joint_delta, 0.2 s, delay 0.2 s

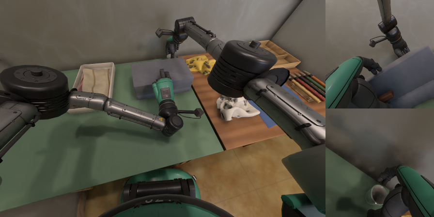R joints 96 -2 -81 12 76 -47 6, 791 -99 41, 0 0 -100, 99 16 0, 66, tips 15 7 124, 24 87 126, 7 88 125, -10 40 66, -21 39 60. L joints 91 11 -115 108 -13 -107 116, 533 -45 68, 79 3 -62, -61 -11 -78, 78, tips 15 0 125, 24 -93 126, 6 -94 126, -10 -40 66, -21 -39 60. Torso joints 160. Base. Head -4 44. Camera 180 -6 425, 53 -5 -84, -7 -100 2

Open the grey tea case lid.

R500495502490502501494487t500507500i500493500m500492500r500500501l500500500 Lt500500500i500500500m500500500r500500500l501500500 B500500500 E501500
